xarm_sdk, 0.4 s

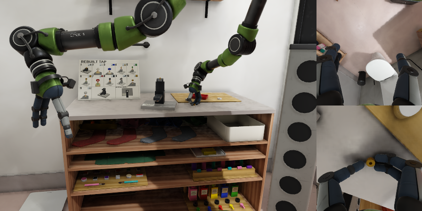R 478 -350 -1, 1 1 -100, -9 -100 -1, 20, tips 0 -19 128, 12 20 130, -12 17 129. L 443 593 129, 0 0 -100, -100 0 0, 126, tips 0 75 145, 12 -74 147, -12 -74 147. Base. Camera -142 906 344, 56 -79 -24, -81 -58 1
right.set_servo_cartesian([477.6, -349.7, -0.7, -179.2, -0.2, -5.0])
right.set_gripper_position(134)
right.move_thumb(0.0, -18.5, 128.0)
right.move_index(11.5, 20.1, 130.3)
right.move_middle(-11.5, 16.9, 129.2)
left.set_servo_cartesian([442.5, 592.9, 129.1, 179.9, -0.1, -90.0])
left.set_gripper_position(850)
left.move_thumb(0.0, 75.2, 145.4)
left.move_index(11.5, -74.1, 146.5)
left.move_middle(-11.5, -74.1, 146.5)
base.move(0.0, 0.0, 0.0)

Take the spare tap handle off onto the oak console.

right.set_servo_cartesian([479.2, -347.5, 62.5, -179.2, -0.1, -5.5])
right.set_gripper_position(144)
right.move_thumb(0.0, -19.2, 128.7)
right.move_index(11.5, 20.0, 130.6)
right.move_middle(-11.5, 18.0, 130.2)
left.set_servo_cartesian([442.5, 592.8, 129.2, 179.9, -0.1, -90.0])
base.move(-0.2, 0.1, 0.0)
